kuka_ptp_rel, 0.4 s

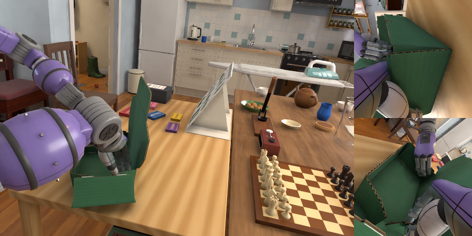R joints 60 36 -35 92 70 -69 -61, 542 -140 845, 27 -3 -96, 12 99 0, 0, tips 15 35 123, 20 48 124, 4 53 125, -13 57 122. L joints 79 47 -88 99 12 -14 -13, 563 86 818, 80 -1 -60, 3 100 2, 15, tips 15 -32 125, 21 -63 126, 4 -60 126, -12 -57 122. Torso joints 436. Base. Camera 472 -700 1230, 33 87 -36, 94 -32 11

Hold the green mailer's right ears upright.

R: PTP_REL {A1 -4.23, A2 1.40, A3 0.37, A4 4.95, A5 -3.68, A6 5.28, A7 -0.49}
R: GRIP(0.0)
R: SET_thumb({thumb_x -0.1, thumb_y 1.8, thumb_z -0.5})
R: SET_index({index_x 0.5, index_y -2.4, index_z -0.5})
R: SET_middle({middle_x -0.3, middle_y -2.2, middle_z -1.1})
R: SET_ring({ring_x -0.1, ring_y -1.4, ring_z -0.2})
L: GRIP(12.3)
